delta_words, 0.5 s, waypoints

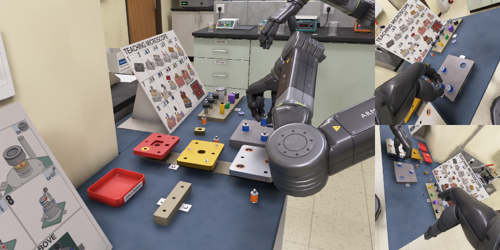R 323 206 1177, 0 100 0, -93 0 -38, 96, tips 15 -12 123, 21 106 124, 4 106 125, -13 107 122, -28 104 102. L 203 343 838, 0 100 0, 61 0 -79, 12, tips 15 -32 125, 24 -60 126, 6 -60 126, -10 -42 60, -22 -41 54. Base. Camera 439, -1 40 92, 100 2 0

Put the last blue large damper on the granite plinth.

R right 0 tipaway 0t500500500r500500500l500500500 L right 40 down 23 away 91 tipaway 0 close 12t500493498i500504499m500504498r500499499l500500500 B500500500
